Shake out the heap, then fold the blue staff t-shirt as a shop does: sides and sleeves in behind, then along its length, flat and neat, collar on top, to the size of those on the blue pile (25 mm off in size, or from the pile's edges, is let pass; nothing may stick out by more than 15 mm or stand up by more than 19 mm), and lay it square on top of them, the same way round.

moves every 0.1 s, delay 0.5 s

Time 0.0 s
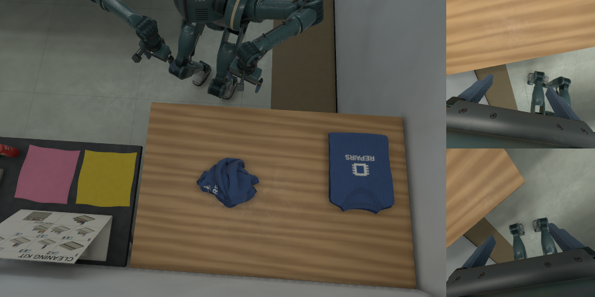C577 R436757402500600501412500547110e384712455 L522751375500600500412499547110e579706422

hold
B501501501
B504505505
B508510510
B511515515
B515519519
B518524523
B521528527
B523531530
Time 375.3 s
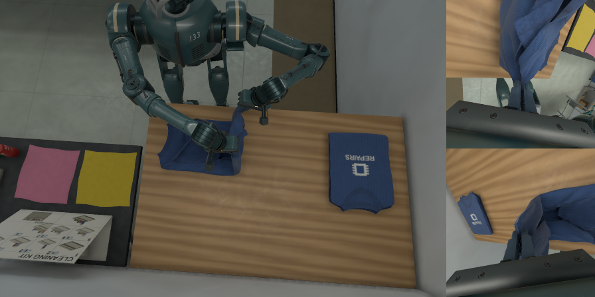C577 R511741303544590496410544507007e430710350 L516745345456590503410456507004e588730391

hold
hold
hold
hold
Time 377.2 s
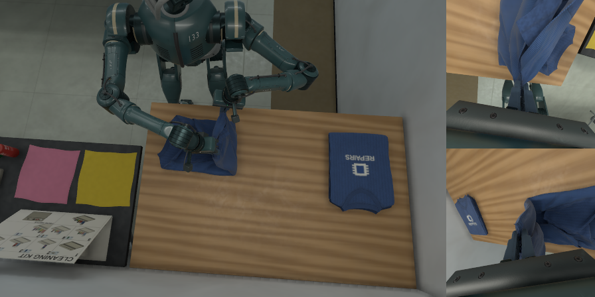C577 R494747303546589496412547507007e405716344 L501751347480598501402480507004e574729371

R480519502500500499500 L481518502500500491500e469489482
R480519502500500499500 L481518502500500491500e469492483
R480519501 L481518502499500491500e467492484
R481519501500500499500 L482518502499501491500e466488487
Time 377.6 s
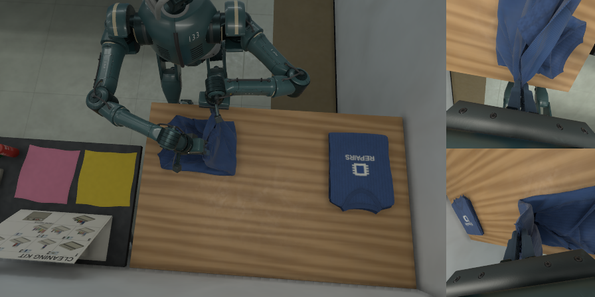C577 R483754304548588497412548506007e394720343 L490757349496600500400496507004e564722361

R481519502 L482518502500501491500e466493488
R481519502500500499500 L482517502500500492500
R481519501500500498500 L482517502499500493500
R481520501 L482518502499500493500
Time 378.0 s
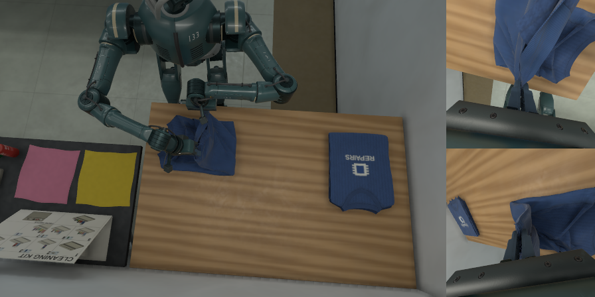C577 R475762305549587496413549506007e384726345 L482765349511599499401511507004e551718353

R481519501500500499500 L482519502500500493500e466501494
R482519501500500498500 L483519502500500493500e464493497
R482520502 L483518502499500493500
R482521502500500499500 L483518502500500493500
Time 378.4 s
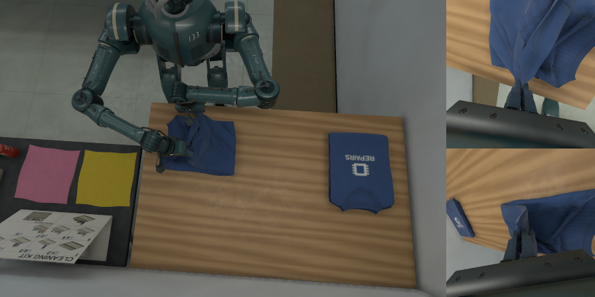C577 R466770306550586496414550506007e375731348 L474773350524597498403524507004e536715348

R482520501500500498500 L484519502500500494500
R482521501500500498500 L484520502500500494500
R483520501500500498500 L484519502499500494500
R483520501500500498500 L484519502499500495500
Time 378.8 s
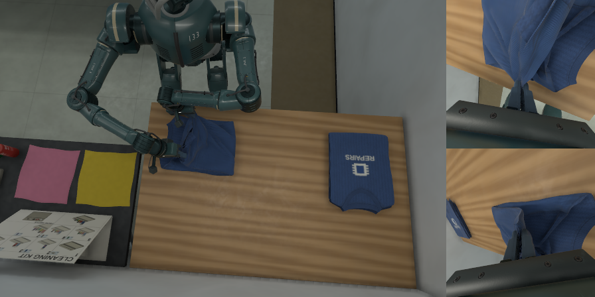C577 R459778307552585496415552506007e368736352 L467780351533594498406533507004e521716345

R483521501500500497500 L485519502500500495500
R484521501 L486519502500501495500
R487517501499500498500 L488516502500501496500
R491512501 L492511501
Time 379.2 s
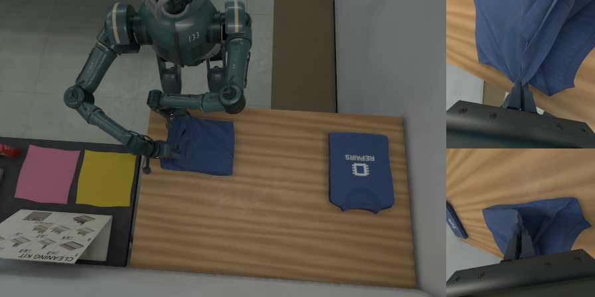C577 R451787308555584496416555506007e361741356 L460788351543590497410543506004e507720345

L496505501500500499500
R499501500 L499502500
R500500500
hold
